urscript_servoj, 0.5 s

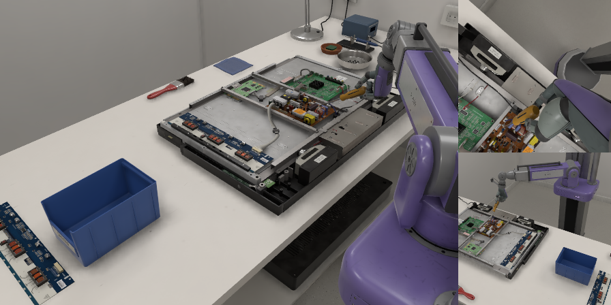R joints 54 90 83 13 -80 125, 479 -470 975, 81 -1 -59, -59 0 -81, 2, tips 15 31 121, 16 63 122, 7 32 70, -8 29 65, -17 31 57. Torso joints 689. Camera -45 626 1596, 57 -56 -59, -71 -70 -2
servoj([0.9364, 1.5632, 0.083, 0.2343, -1.3892, 2.1873])
rq_move(250)
set_thumb([0.015, 0.031, 0.121])
set_index([0.016, 0.063, 0.122])
set_middle([0.007, 0.032, 0.070])
set_ring([-0.008, 0.029, 0.065])
set_little([-0.017, 0.031, 0.057])
set_torso([0.689])

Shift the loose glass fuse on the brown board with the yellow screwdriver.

servoj([0.9350, 1.5636, 0.083, 0.2346, -1.3886, 2.1889])
rq_move(255)
set_thumb([0.019, 0.061, 0.107])
set_index([0.022, 0.029, 0.107])
set_ring([-0.008, 0.029, 0.063])
set_little([-0.016, 0.031, 0.058])
